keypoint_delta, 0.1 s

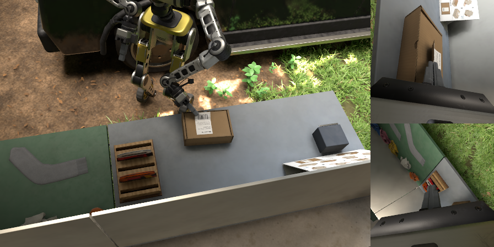R -224 1032 916, -25 75 -62, 28 67 69, 0. L 116 1268 790, 68 43 -60, -9 -76 -65, 0. Base. Camera 2146, 4 87 50, 100 -5 0

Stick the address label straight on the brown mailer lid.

R500500500499497497501503503 L500500500499488490501512510 B500500500
